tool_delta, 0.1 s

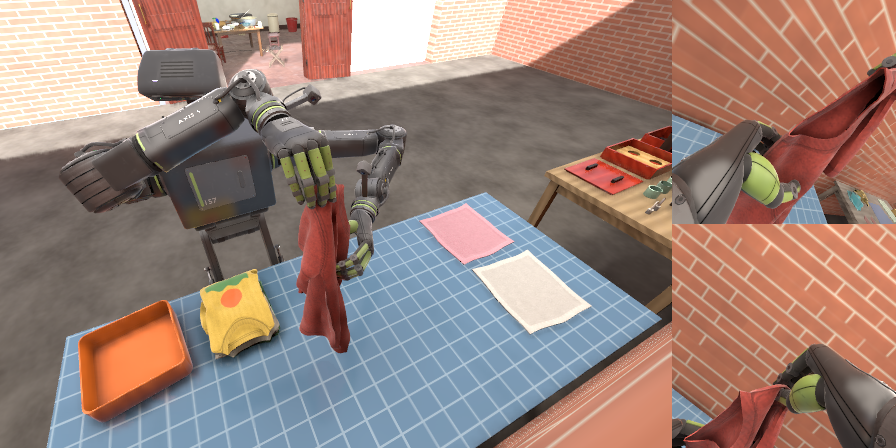R -16 293 384, 34 82 -47, 47 -58 -67, 0, tips 15 39 125, 22 50 126, 5 47 126, -13 47 122, -27 49 109. L -13 473 411, -81 18 -56, -57 -1 82, 46, tips 15 -16 124, 21 -77 125, 4 -77 125, -12 -78 121, -27 -80 110. Base. Camera 1607, 0 68 74, 100 0 0

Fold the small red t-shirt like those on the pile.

R500500500t503533484i496481491m500491495r500500500l500501500 L500500500500500500499t500501500i500499500m500500500
